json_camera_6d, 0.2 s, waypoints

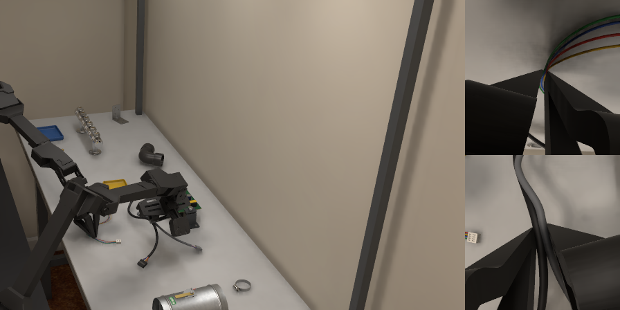R -227 189 1824, -40 57 72, 81 -15 57, 10. L -393 225 1810, 35 92 17, 51 -34 79, 3. Camera 1060, 9 -89 -44
{"right": {"position": [-0.227, 0.189, 1.824], "rotation": [-0.426, -0.811, 0.402, 0.812, -0.146, 0.566], "gripper": 0.010}, "left": {"position": [-0.393, 0.225, 1.810], "rotation": [-0.785, 0.183, 0.592, 0.513, -0.342, 0.787], "gripper": 0.003}}

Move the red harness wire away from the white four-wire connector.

{"right": {"position": [-0.227, 0.189, 1.824], "rotation": [-0.426, -0.811, 0.401, 0.812, -0.147, 0.565], "gripper": 0.000}, "left": {"position": [-0.403, 0.217, 1.824], "rotation": [-0.766, 0.168, 0.620, 0.549, -0.330, 0.768], "gripper": 0.003}}
